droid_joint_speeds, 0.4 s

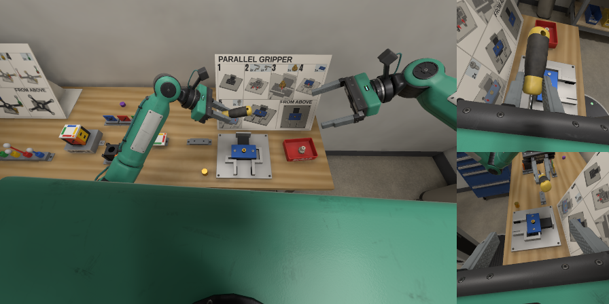R joints 47 72 -53 112 134 -62 106, 480 -242 276, -6 88 -47, 100 7 0, 110. L joints 22 20 -24 115 70 -84 140, 506 32 190, 6 -81 -59, -100 -7 0, 27. Torso joints 707. Base. Head 4 63. Camera 118 2 678, 45 3 -89, 6 -100 0

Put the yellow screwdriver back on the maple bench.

[0.05, 0.09, 0.05, -0.06, 0.01, -0.15, 0.00, 0.00, 0.07, 0.29, 0.24, -0.37, 0.30, -0.11, -0.40, 1.00, 0.000, 0.000, 0.000, 0.000, 0.00, 0.00]
